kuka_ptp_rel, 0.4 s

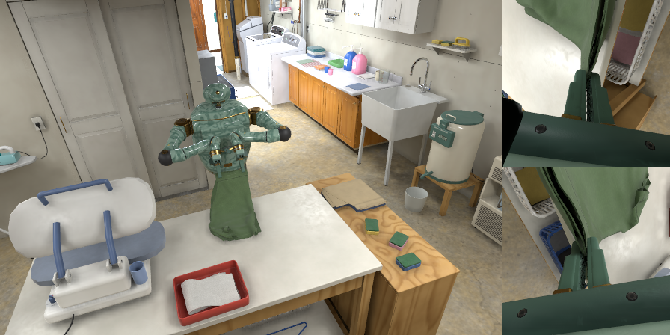R joints 87 28 -90 138 93 -133 63, 408 -82 165, 63 0 -78, 78 -1 63, 5. L joints 94 22 -96 138 95 -131 69, 393 61 164, 63 0 -78, -78 0 -63, 4. Torso joints 342. Base. Camera 2029 -193 1162, -85 16 -51, 23 97 -8

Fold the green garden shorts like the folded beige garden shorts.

R: PTP_REL {A1 7.32, A2 0.91, A3 4.37, A4 -0.15, A5 13.12, A6 2.48, A7 -1.23}
R: GRIP(0.0)
L: PTP_REL {A1 6.41, A2 0.01, A3 5.54, A4 -0.67, A5 12.29, A6 2.68, A7 -2.19}
L: GRIP(0.2)
